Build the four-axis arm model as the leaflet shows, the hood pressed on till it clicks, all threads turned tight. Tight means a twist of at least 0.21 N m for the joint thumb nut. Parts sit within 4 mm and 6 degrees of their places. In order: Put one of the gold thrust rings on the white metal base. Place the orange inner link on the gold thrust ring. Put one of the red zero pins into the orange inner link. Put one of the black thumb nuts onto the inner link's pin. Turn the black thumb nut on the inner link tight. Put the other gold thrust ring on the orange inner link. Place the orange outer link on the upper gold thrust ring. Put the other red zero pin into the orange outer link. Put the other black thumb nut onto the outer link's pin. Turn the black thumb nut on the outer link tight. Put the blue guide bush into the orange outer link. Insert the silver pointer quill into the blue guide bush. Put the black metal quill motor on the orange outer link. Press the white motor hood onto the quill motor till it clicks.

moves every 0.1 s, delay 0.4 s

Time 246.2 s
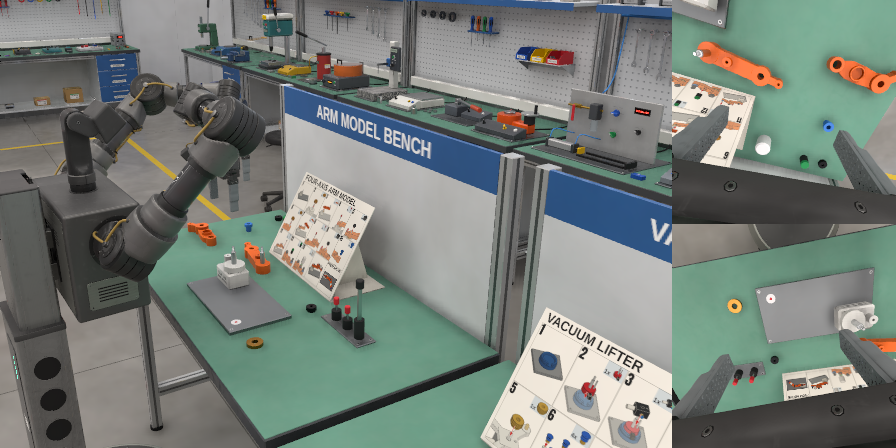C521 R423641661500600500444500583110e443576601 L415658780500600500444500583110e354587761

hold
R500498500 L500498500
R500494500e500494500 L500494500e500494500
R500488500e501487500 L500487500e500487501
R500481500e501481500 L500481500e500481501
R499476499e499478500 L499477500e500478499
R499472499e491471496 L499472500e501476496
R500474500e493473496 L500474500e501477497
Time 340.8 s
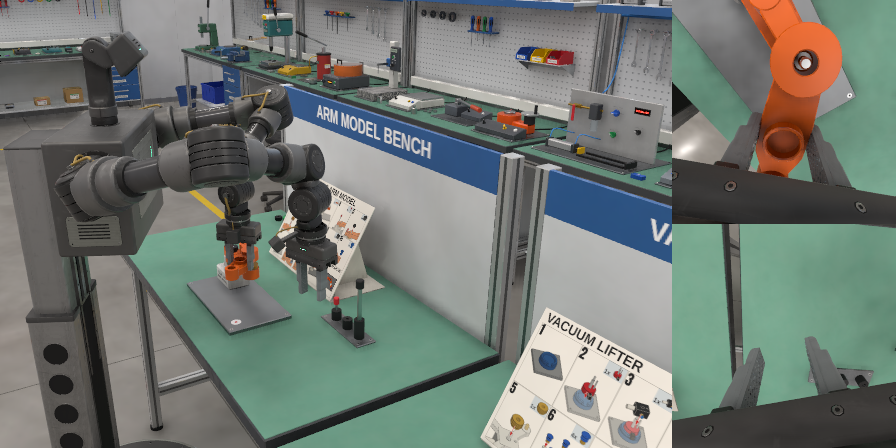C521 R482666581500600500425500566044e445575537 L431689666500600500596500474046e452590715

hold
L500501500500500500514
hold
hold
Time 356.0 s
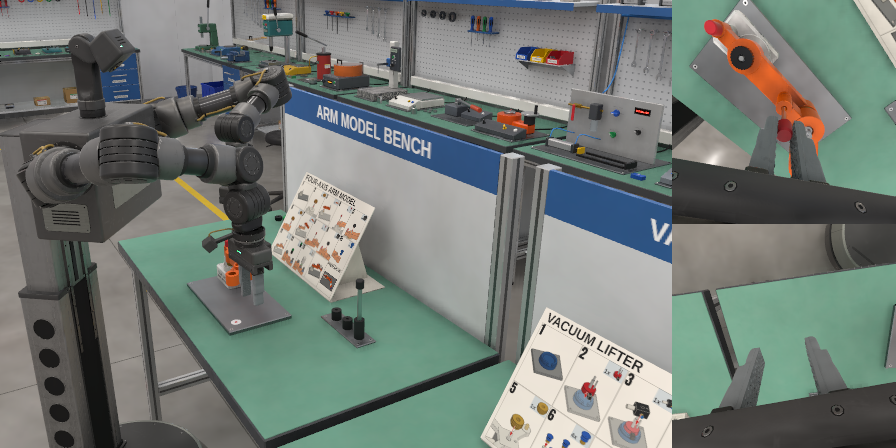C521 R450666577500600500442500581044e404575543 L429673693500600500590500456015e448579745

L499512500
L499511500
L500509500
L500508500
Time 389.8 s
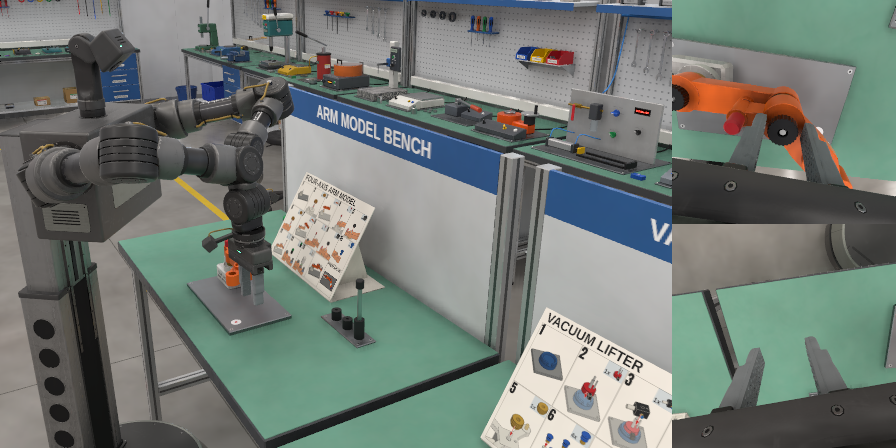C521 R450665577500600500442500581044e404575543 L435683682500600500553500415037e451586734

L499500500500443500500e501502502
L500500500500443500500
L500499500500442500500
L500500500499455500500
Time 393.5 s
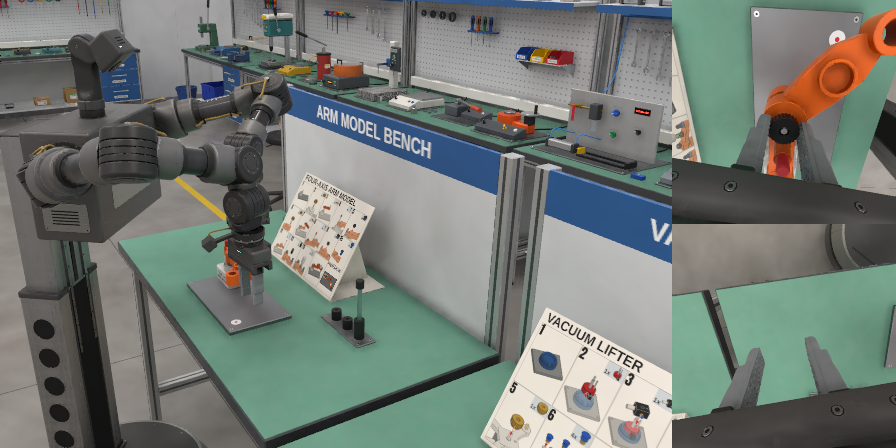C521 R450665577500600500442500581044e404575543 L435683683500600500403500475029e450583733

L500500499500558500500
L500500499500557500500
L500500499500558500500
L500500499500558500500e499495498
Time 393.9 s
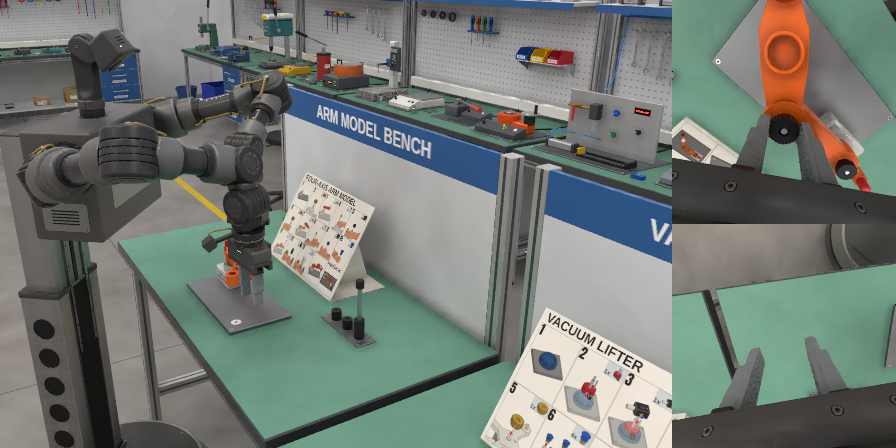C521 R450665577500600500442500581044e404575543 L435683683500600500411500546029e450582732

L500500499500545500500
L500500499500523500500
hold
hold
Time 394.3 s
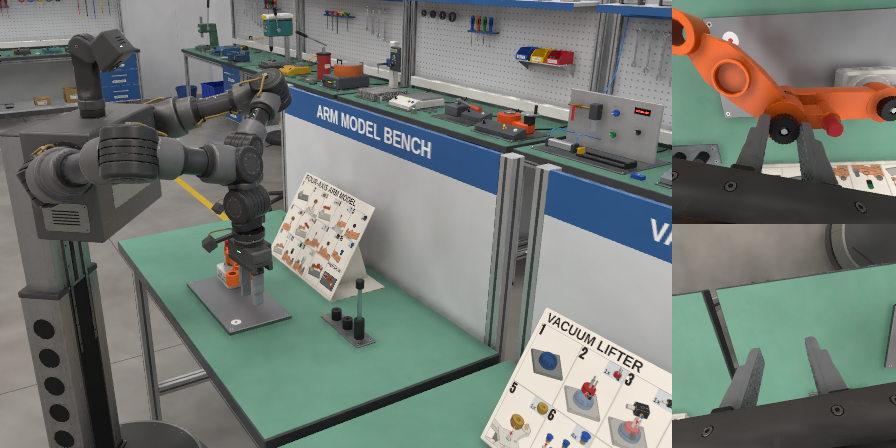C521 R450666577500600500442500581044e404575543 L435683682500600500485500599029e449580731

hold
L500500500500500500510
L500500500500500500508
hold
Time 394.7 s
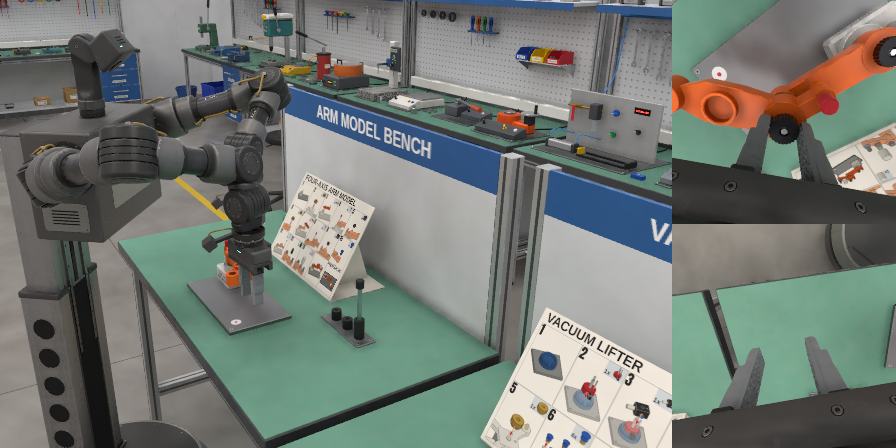C521 R450665577500600500442500581044e404575543 L435683682500600500526500597029e449579730

L500500500
L500500500500488500500
L500500500500467500500
L500500500500452500500e501502502
L500500500500447500500
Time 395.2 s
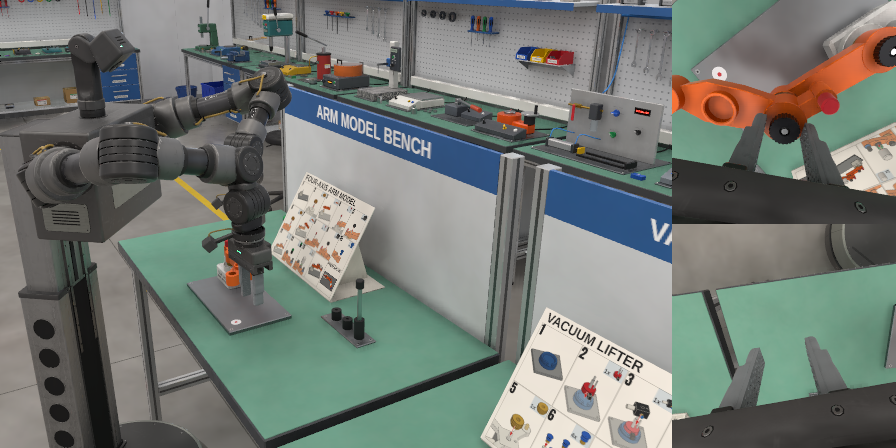C521 R450666577500600500442500581044e404575543 L435683682500600500526500597037e449579730

L500500500500447500500
L499500500500447500500
L500500501500446500500e501502503
L500500501499446500500
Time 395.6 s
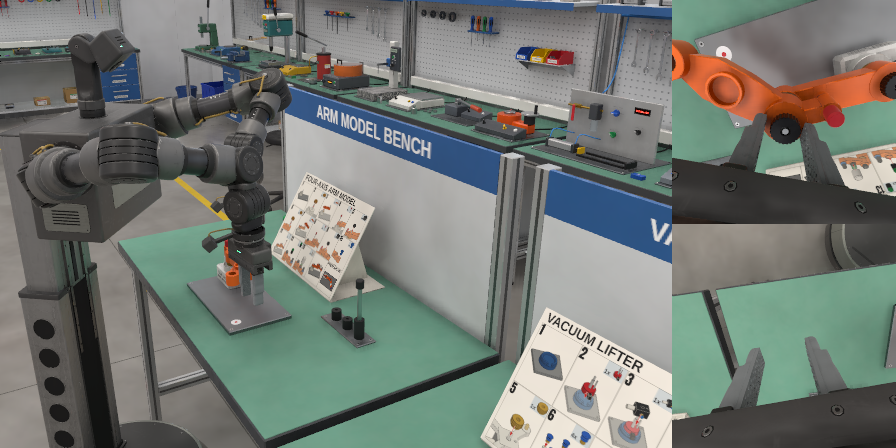C521 R450666577500600500442500581044e404575543 L435683682500600500487500599037e449580731

L500500500500446500500
L499500500500447500500
L500500500500447500500e500501500
L500500500500447500500
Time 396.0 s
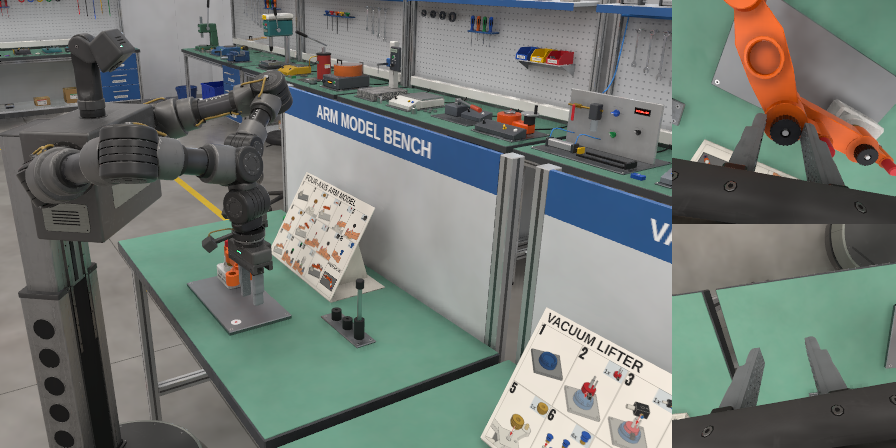C521 R450666577500600500442500581044e404575543 L435683682500600500421500562037e450581732

L500499500500447500500
L499500500500446500500
L500500500500446500500
L500500500500447500500e500501499
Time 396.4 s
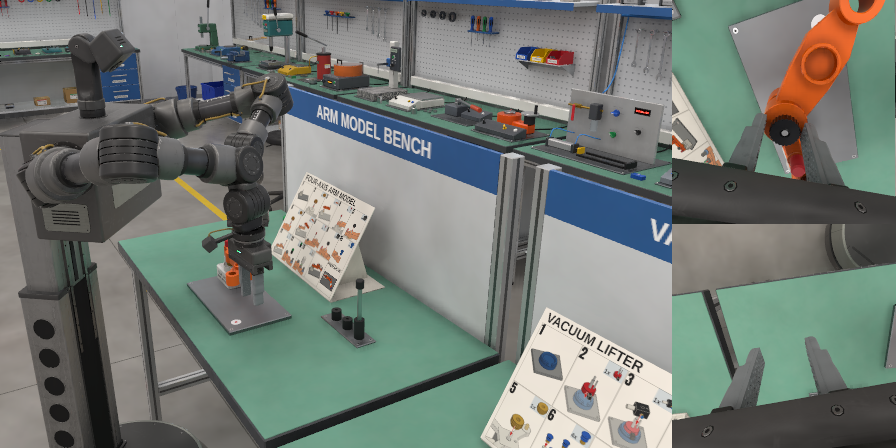C521 R450666577500600500442500581044e404575543 L435683682500600500401500488037e450583733

L500500500500447500500
L500500500500447500500
L500500500500446500500
L500500501500446500500
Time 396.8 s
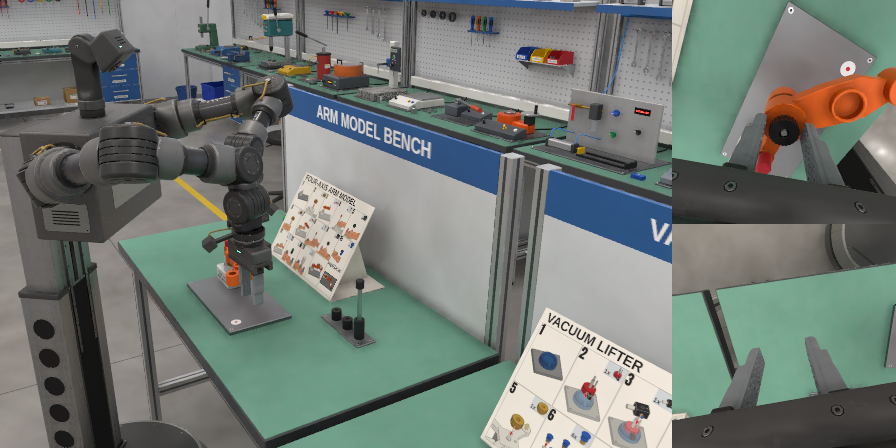C521 R450666577500600500442500581044e404575543 L435683682500600500437500422037e451585733

L500500500500447500500e500501499
L500500500500447500500
L500500500500447500500
L499499500500447500500
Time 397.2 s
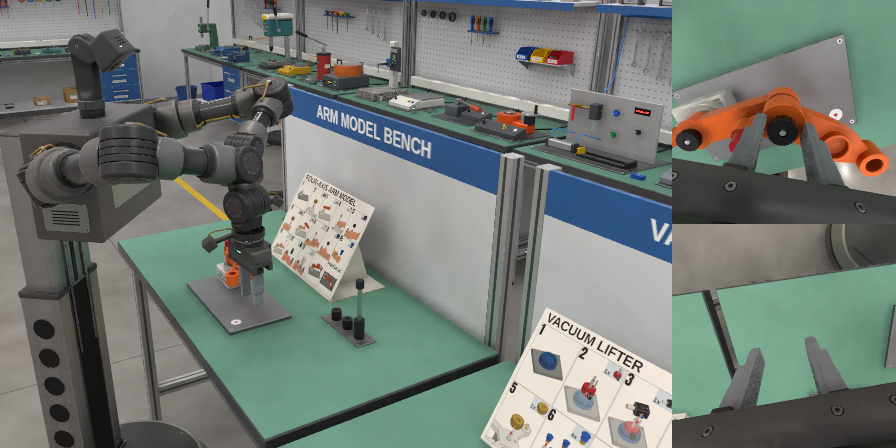C521 R450666577500600500442500581044e404575543 L435683682500600500509500400037e451586734

L500500500500458500500
L500500500500478500500
hold
hold
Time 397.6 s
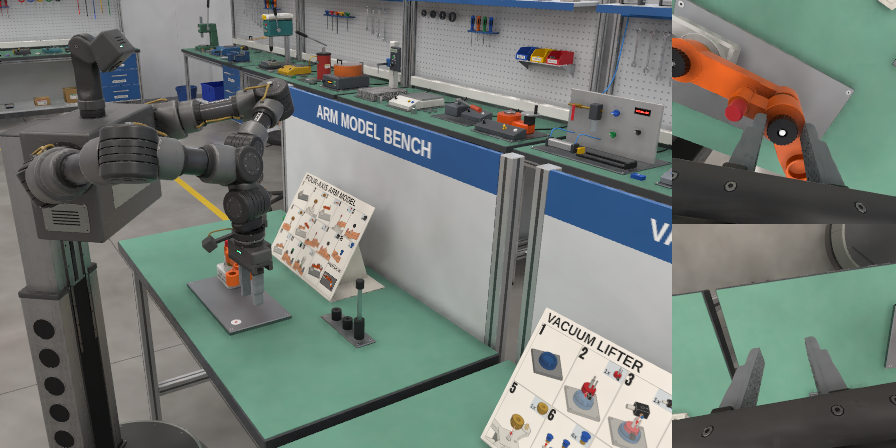C521 R450666577500600500442500581044e404575543 L435683682500600500576499435037e451587734

L499500500500501500463
hold
L500500500
hold
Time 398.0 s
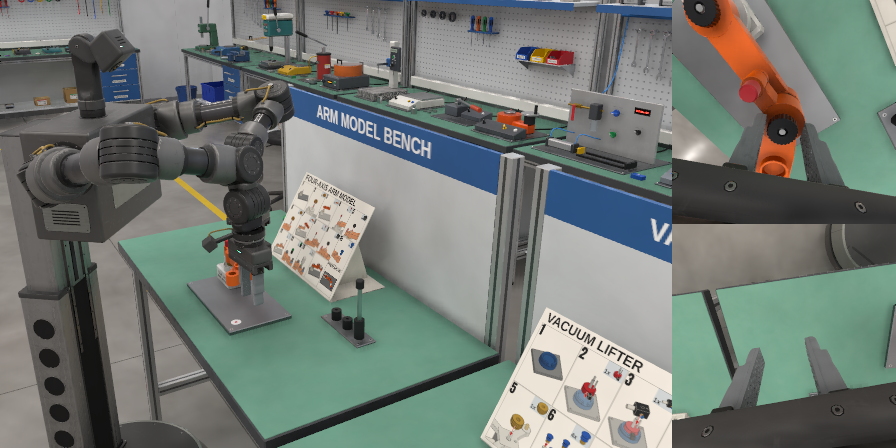C521 R450666577500600500442500581044e404575543 L435683682501600500595499469037e451588735

L501500500500511500500e499497498
L501500500500532500500
L501500500500548500500
L501500500500553500500e499495499
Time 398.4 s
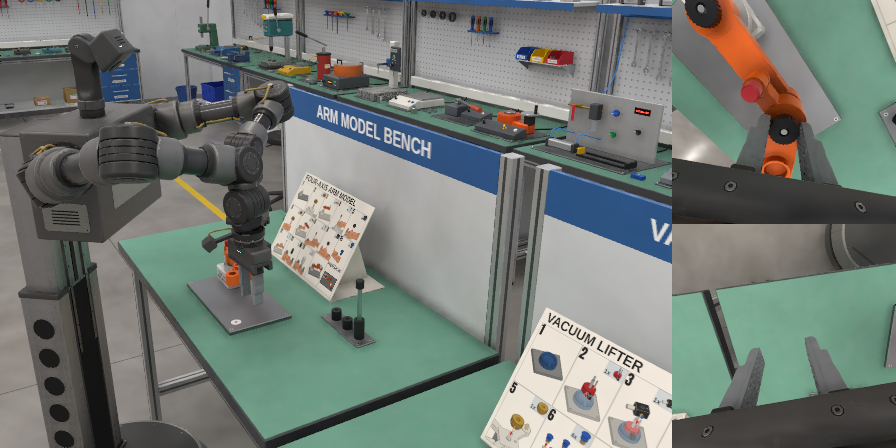C521 R450665577500600500442500581044e404575543 L435683682500600500595500468029e451588734

L501500500500554500500
L501500500500554500500
L501500500500555500500
L501500499500553500500e499494498
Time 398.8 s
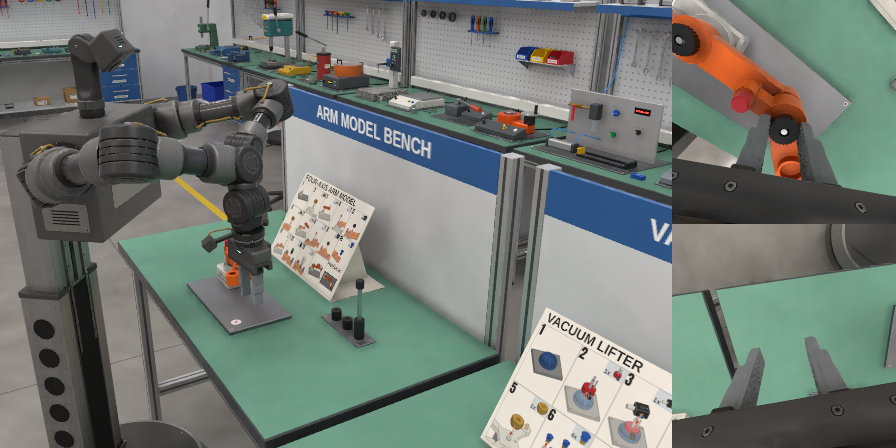C521 R450665577500600500442500581044e404575543 L435683682500600500576500435029e451588734

L501500499500553500500
L501500499500554499500
L501500499500555499500
L501500499500554500500e499495498
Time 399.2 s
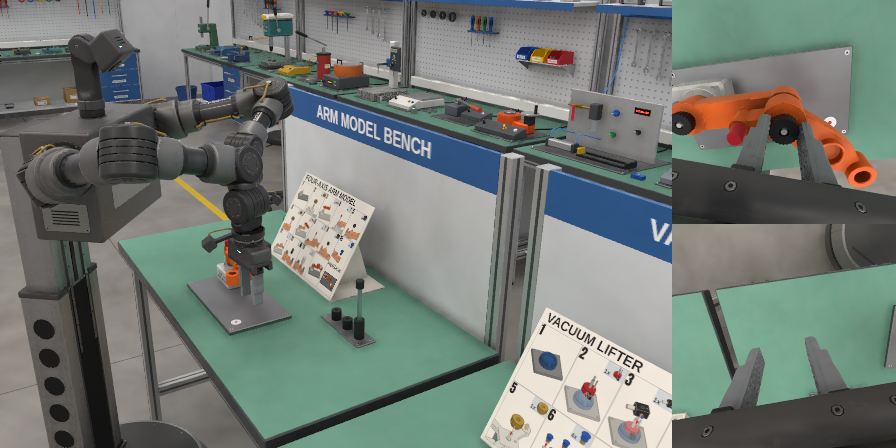C521 R450665577500600500442500581044e404575543 L435683682500600500518500402029e451586734

L501500499500554500500
L501500499500554500500
L501500499500554500500
L501500499500554500500e499494497
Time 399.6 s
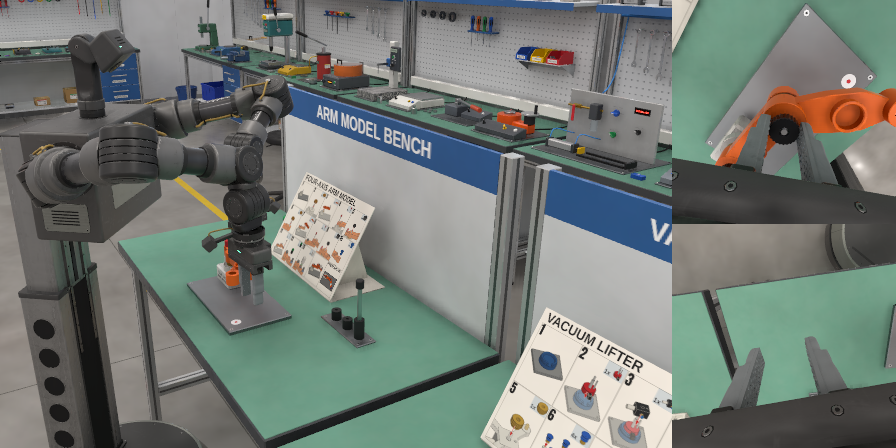C521 R450665577500600500442500581044e404575543 L435683682500600500437500422029e451585733

L501500499500554500500
L501500499500554500500
L501500499499554500500
L501500499499554500500e498495498
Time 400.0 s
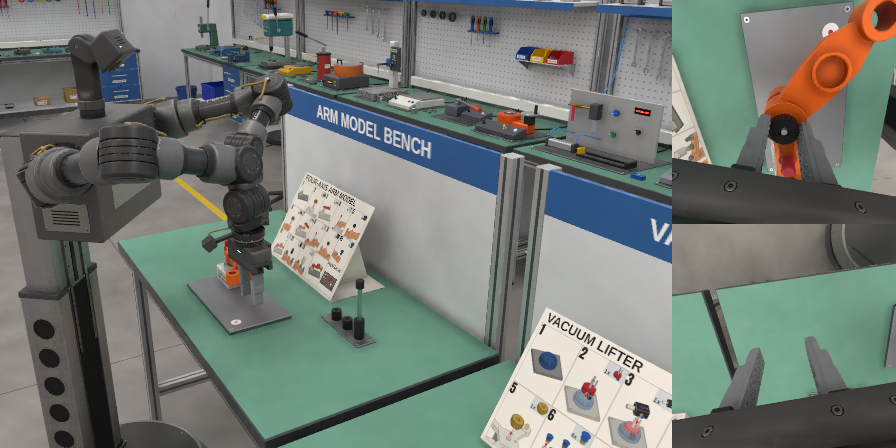C521 R450665577500600500442500581044e404575543 L435684683500600500401500488029e450583733

L501500499500554500500
L501500499500555499500
L501500499500544499500
L501500499500522500500
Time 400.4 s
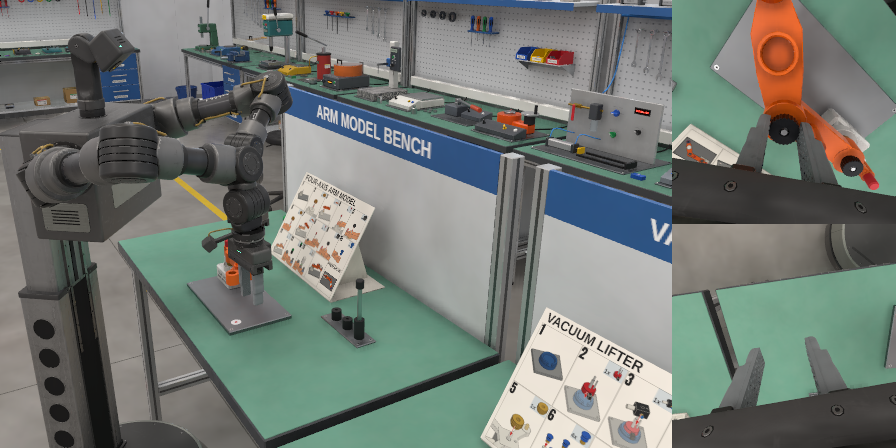C521 R450666577500600500442500581044e404575543 L435684682500600500421500561029e450582732

hold
hold
hold
L500500499499501500515
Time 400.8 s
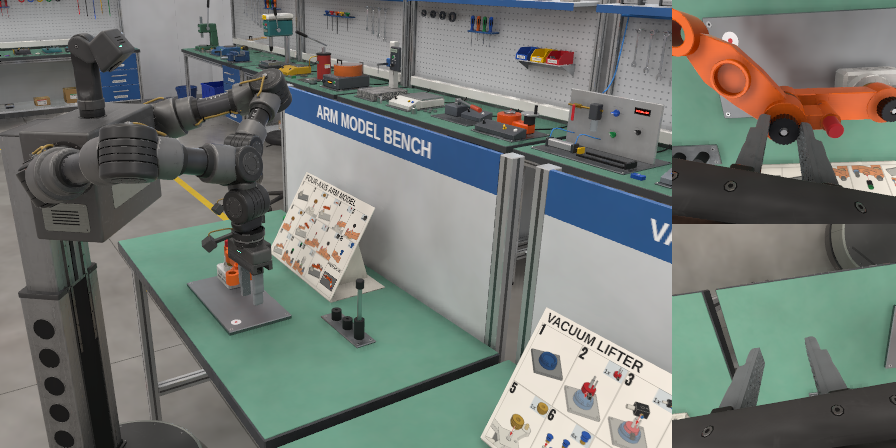C521 R450665577500600500442500581044e404575543 L435684682500600500479500598030e449580731

hold
hold
hold
hold
hold
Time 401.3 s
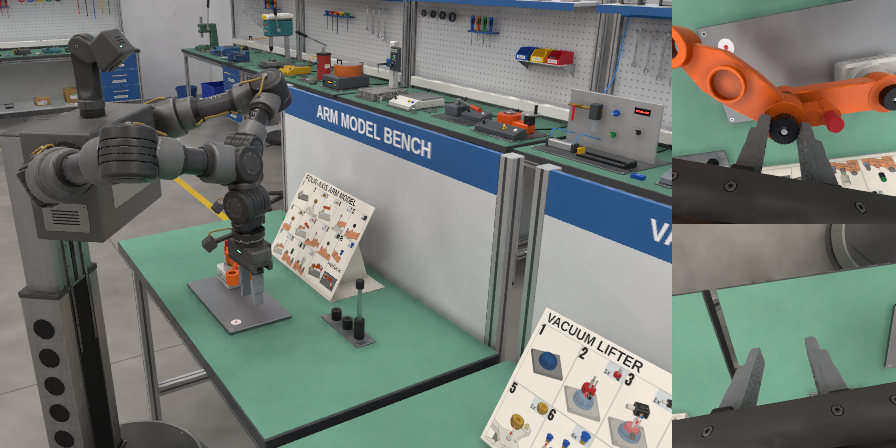C521 R450665577500600500442500581044e404575543 L435684682500600500485500599029e449580731

L499495501
L500487501
L499477504500498500500
L498468511500493500500
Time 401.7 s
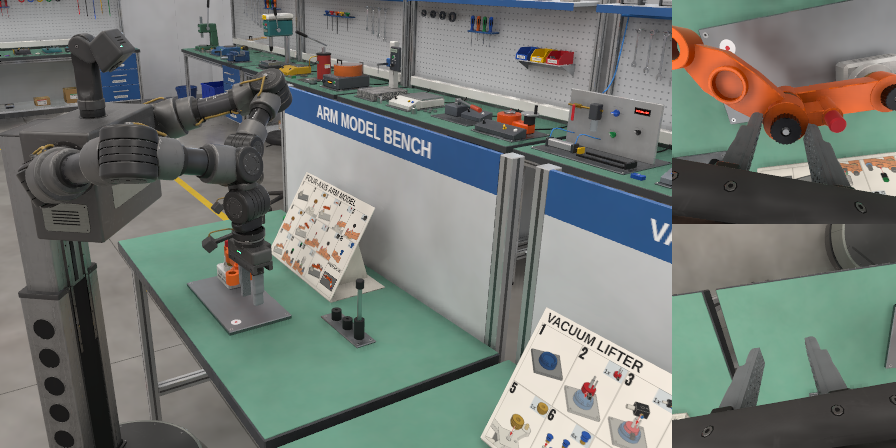C521 R450666577500600500442500581044e404575543 L435684682500600500486500599044e450580731

L496473523501488500500e490475525
L494488538501484500500e492487535
L493503547500482500500e495501543
L494510550500481500500e496510547
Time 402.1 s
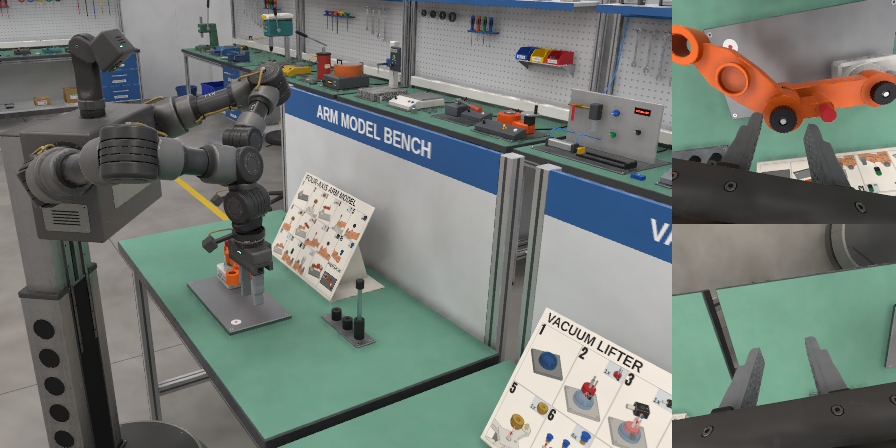C521 R450666577500600500442500581044e404575543 L435677683500600499484501599044e448576733

L494513549500481501500e494512546
L493513548500481501500e490512547
L492513549500481500500e486512549
L492512549500481500500
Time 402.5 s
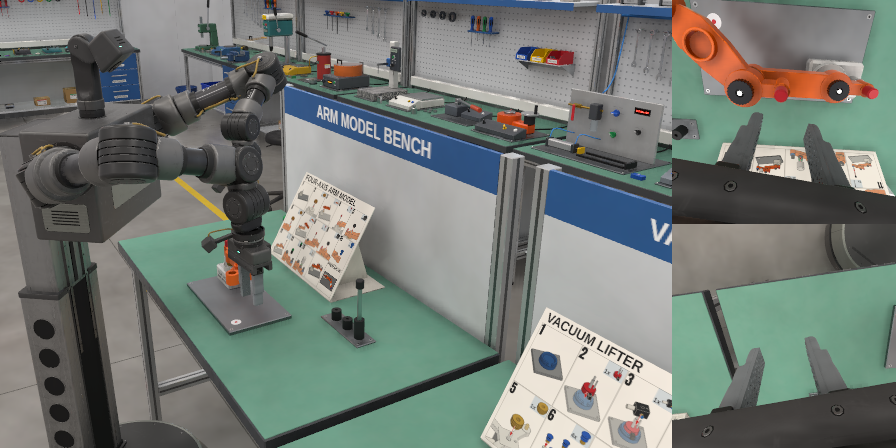C521 R450665577500600500442500581044e404575543 L433673699501600500461501592044e445570747

L492512549500481500500
L493513549501481500500e476526555
L493513549501481500500e470528554
L493513549501481500500e463524554
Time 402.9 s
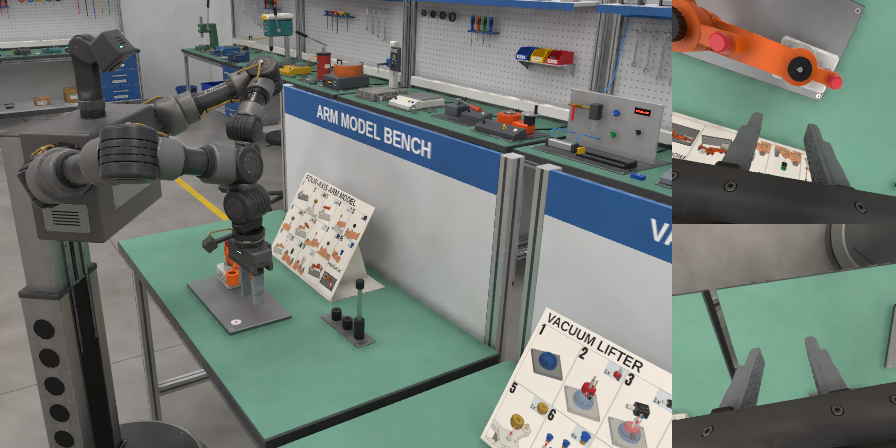C521 R450666577500600500442500581044e404576543 L430678719500600499437501578044e441576768

L493513548500481500500e457520549
L493513548500481500500
L493512549500481500508
L493512549501481500500
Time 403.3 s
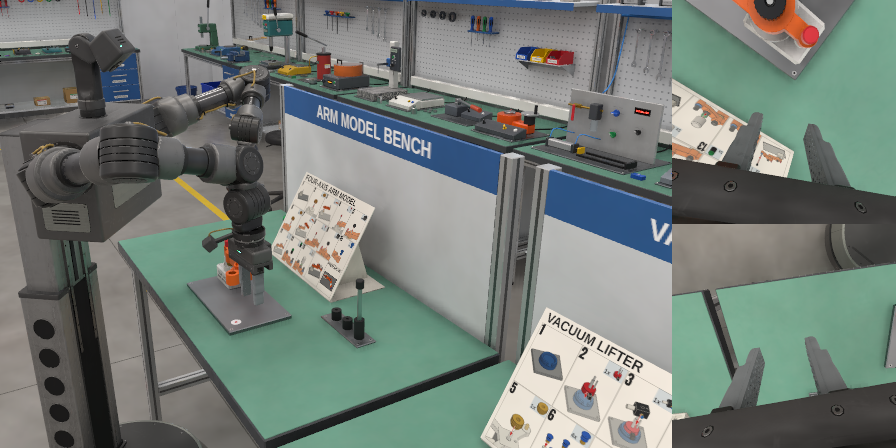C521 R450665577500600500442500581044e404575543 L427683738500600500420500560044e430585791

L492513549501480500500
L493513548501481500500
L493513548501481500500
L494512548500481500500
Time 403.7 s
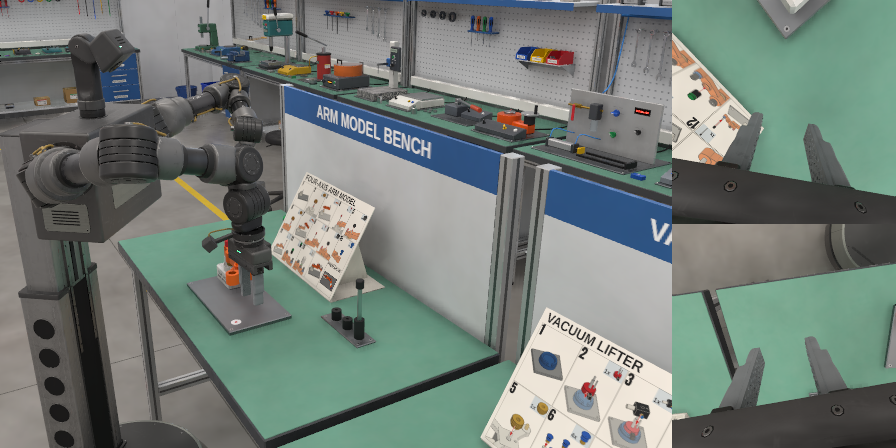C521 R450666577500600500442500581044e404575543 L425688758500600499407500536044e410594811

Re500501500 L494512548500481499500e454517511
L493513549501481499500
L493513551502480500500
L494512551501480500500
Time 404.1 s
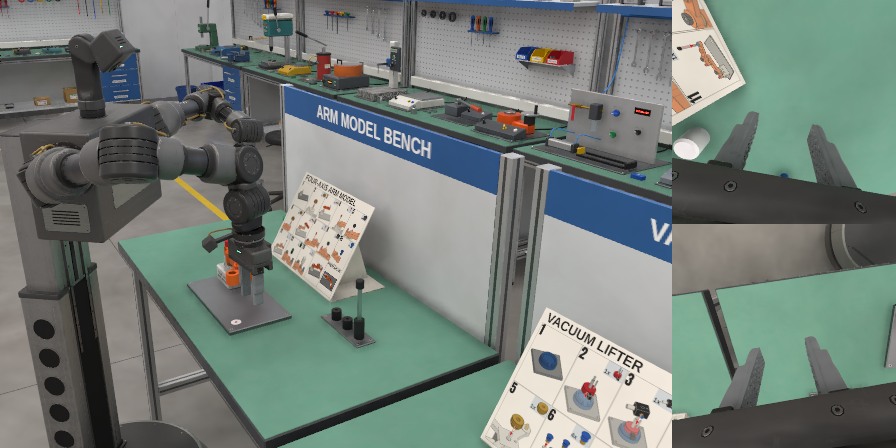C521 R450666577500600500442500581044e404575543 L421695781500600499400500505052e387605823

L494512549500481500500
L494513549500481500500
L494514546501482500500
L494515540501483499500
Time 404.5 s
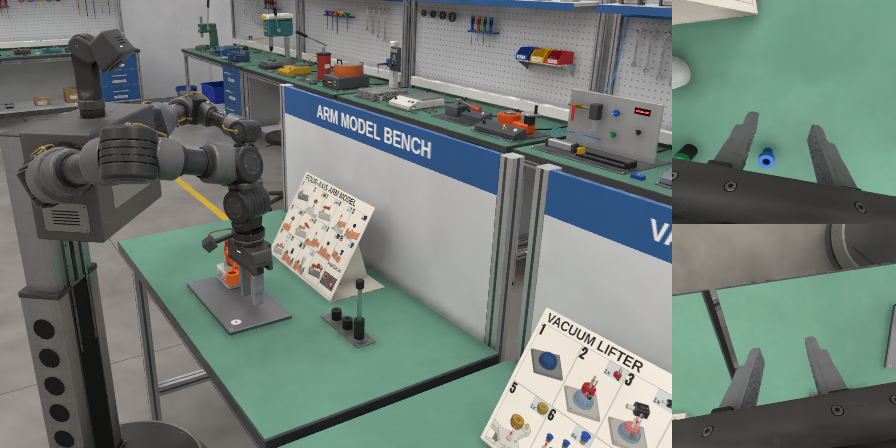C521 R450666577500600500442500581044e404576543 L418700801500600500403500477052e369610827

L497516529501487499500
L499516514501493500500
L500512504501497500500
L500506500
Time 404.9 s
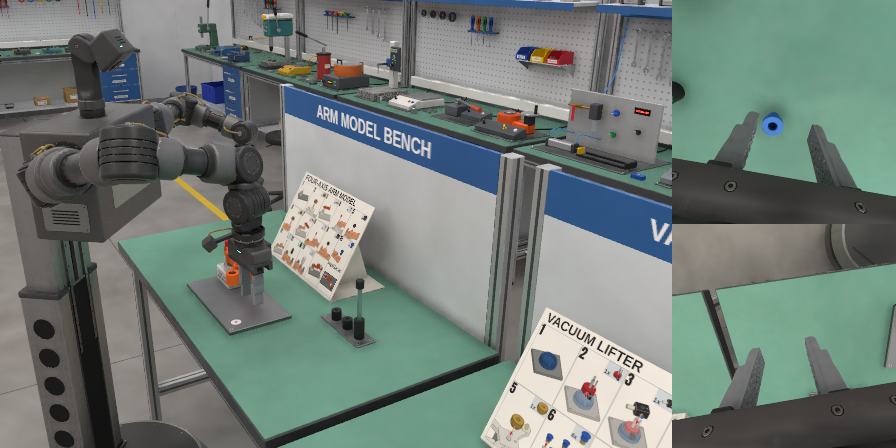C521 R450665577500600500442500581044e404576543 L415706821500600499412499452052e361611827

hold
hold
hold
L500508500
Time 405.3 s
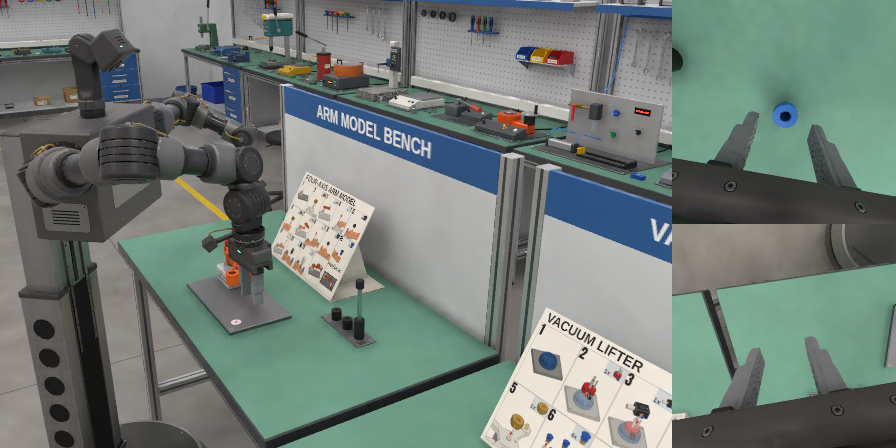C521 R450666577500600500442500581044e404576543 L414712827500600500417500444052e362611827

L499516500
L499519500
L499516499
L499509499
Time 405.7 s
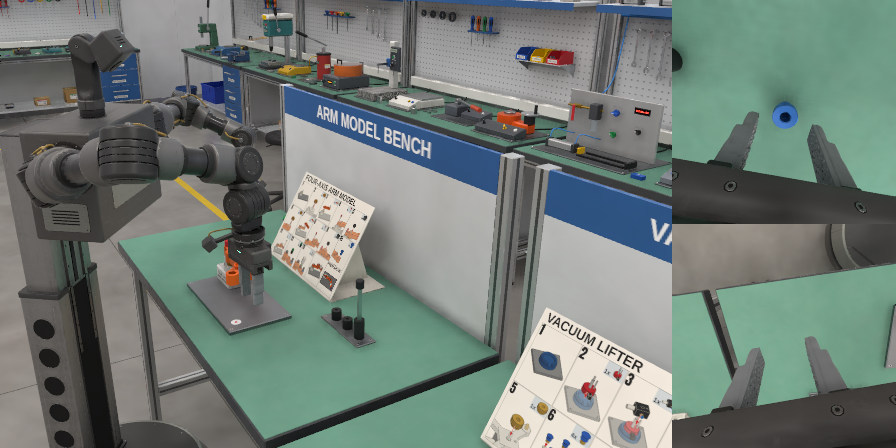C521 R450665577500600500442500581044e404576543 L414712827500600500417500444052e362611827

hold
L500500500
L500500500499500500460
L500500500499500500460
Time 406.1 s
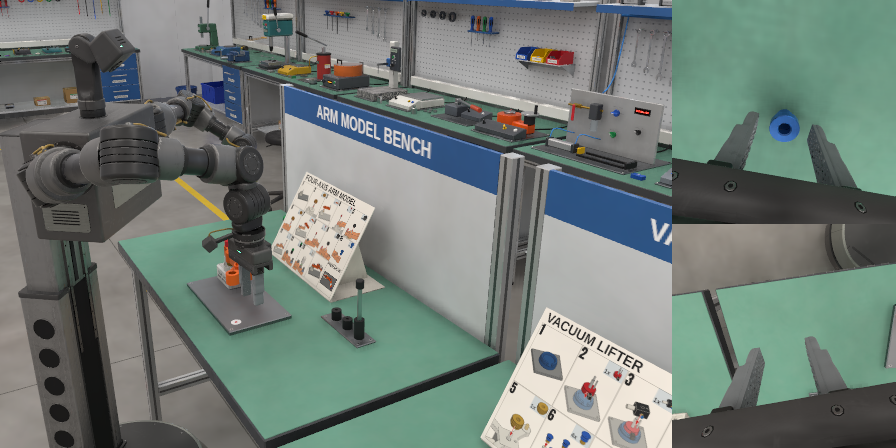C521 R450666577500600500442500581044e404576543 L414719826500600500417500444052e366611827

L500500500500500500460
L500500500500500500460
L500499500500500500470
hold
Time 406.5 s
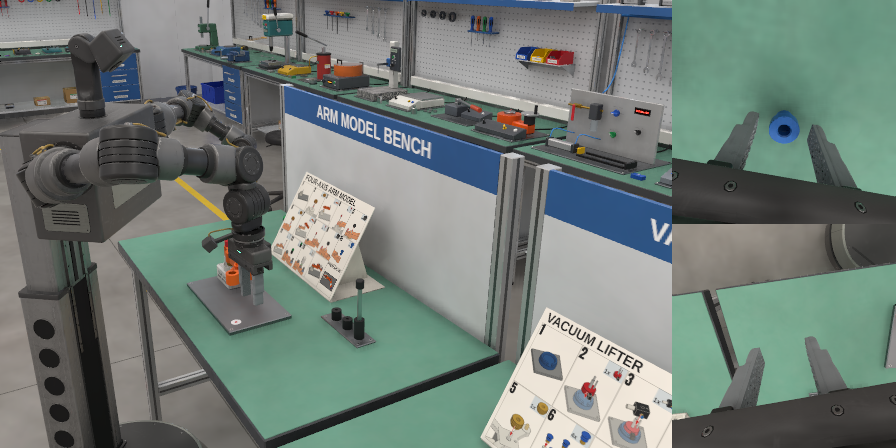C521 R450666577500600500442500581044e404576543 L414719826500600499417500444051e367611827

hold
hold
hold
hold
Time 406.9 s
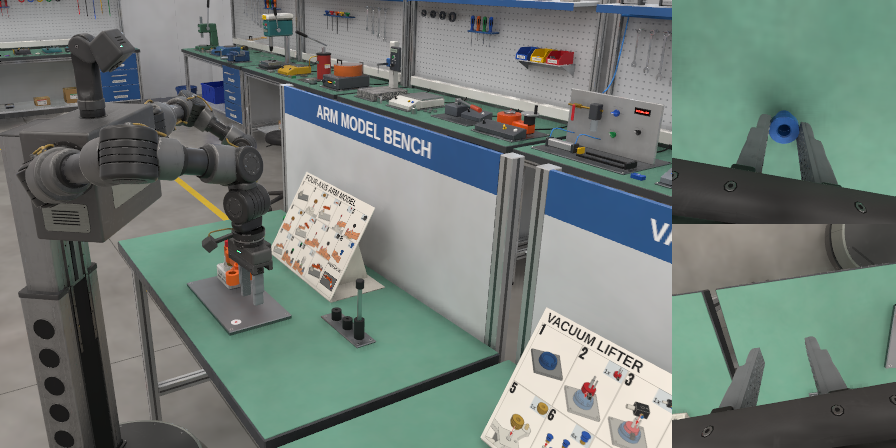C521 R450666577500600500442500581044e404576543 L414719827500600499417500444029e366611827

L502496492
L506492483
L510486471
L514481463
L517477456
L518475452
L518474450
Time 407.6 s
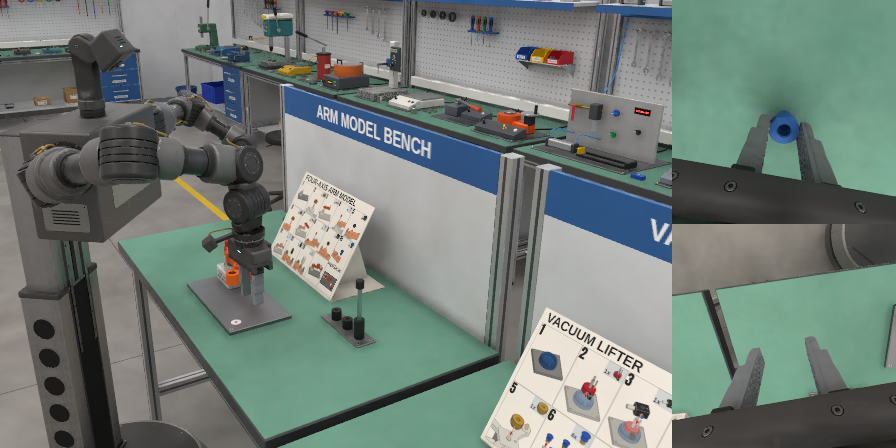C521 R450665577500600500442500581044e404576543 L415718823500600500417500444029e367611827

L518474449
L518475450
L518475451
L518475451
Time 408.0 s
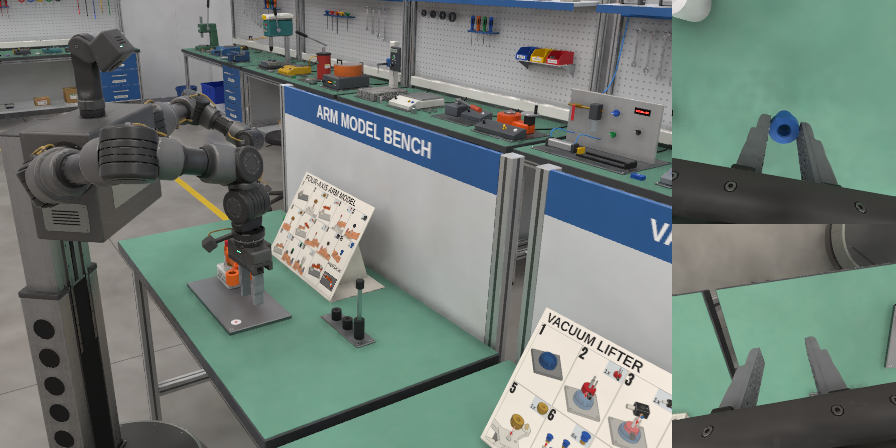C521 R450666577500600500442500581044e404576543 L422709806501600500417500444029e373610826

L518475451
L519474449e549483477
L518475449e550472472
L516475449e549468466
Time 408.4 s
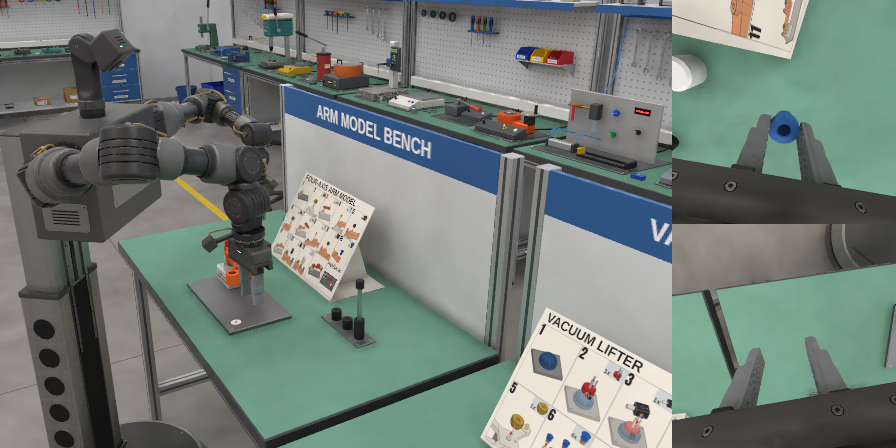C521 R450666577500600500442500581044e404576543 L429698785501600500417500444029e388607823

L514476448e546467462
L511478448e542468458
L508479446e539471456
L504481445e536478453
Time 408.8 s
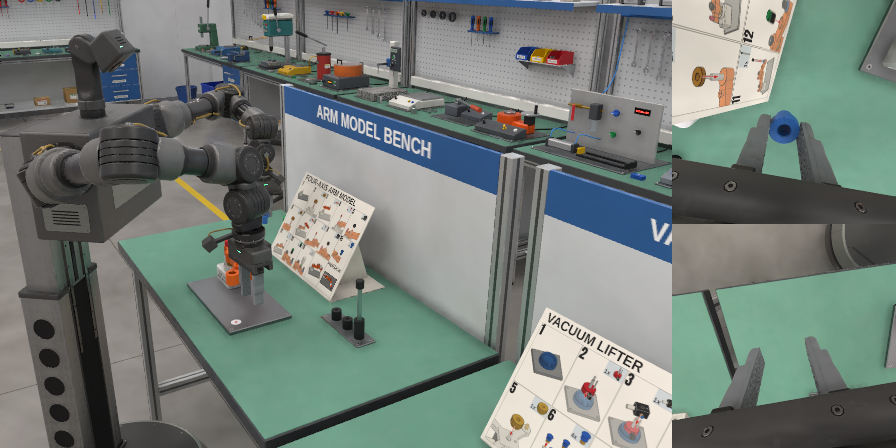C521 R450666577500600500442500581044e404576543 L437687764500600500417500444029e408600813

L499484443e533481451
L495486444
L492487443
L490489443
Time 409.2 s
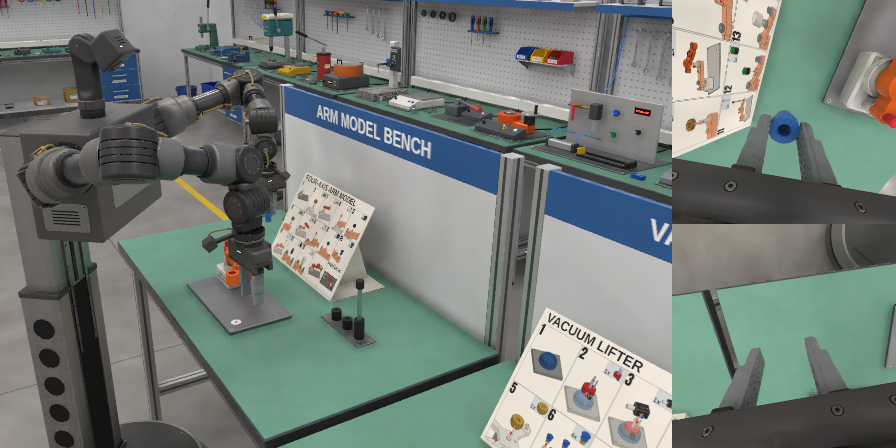C521 R450665577500600500442500581044e404576543 L442678742500600500418500443029e426587796

L489491444
L488491443e515487440
L488491443e511486440
L488490443
